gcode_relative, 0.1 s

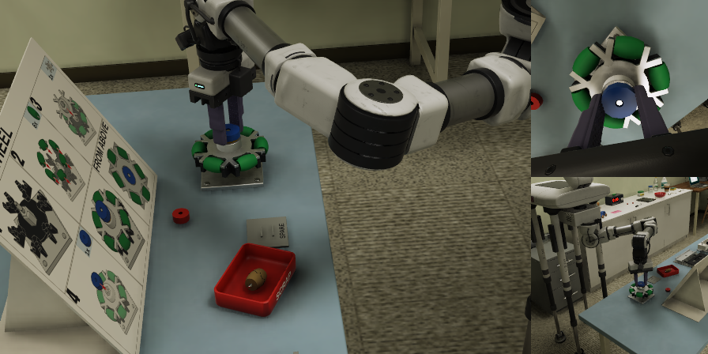R 700 -83 80, 0 1 -100, -59 -81 -1, 34. Base. Camera 644 1114 810, 0 -82 -57, -100 4 -6

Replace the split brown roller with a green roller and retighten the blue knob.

G91 G1 X0.0 Y0.0 Z0.0 A-0.1 B0.0 C-11.5 S0.0
